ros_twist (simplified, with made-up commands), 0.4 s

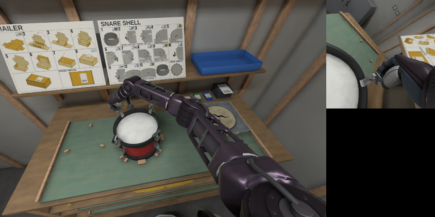R 647 6 223, 24 -1 -97, 38 92 8, 4, tips 13 31 104, 20 47 105, 5 47 105, -9 36 47, -18 35 43. Base. Head -22 46. Camera 126 -32 707, 64 -26 -72, -37 -93 0

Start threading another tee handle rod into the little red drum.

twist: {linear: {x: 0.000, y: 0.001, z: 0.009}, angular: {x: -0.04, y: -0.05, z: 0.00}}
gripper: {position: 0.000}
thumb: {thumb_x: 0.000, thumb_y: 0.000, thumb_z: 0.000}
index: {index_x: 0.000, index_y: 0.000, index_z: 0.000}
middle: {middle_x: 0.000, middle_y: 0.000, middle_z: 0.000}
ring: {ring_x: 0.000, ring_y: 0.000, ring_z: 0.000}
little: {little_x: 0.000, little_y: 0.000, little_z: 0.000}
cmd_vel: {linear: {x: 0.000, y: 0.000}, angular: {z: 0.000}}
head: {pan: 0.00, tilt: 0.00}
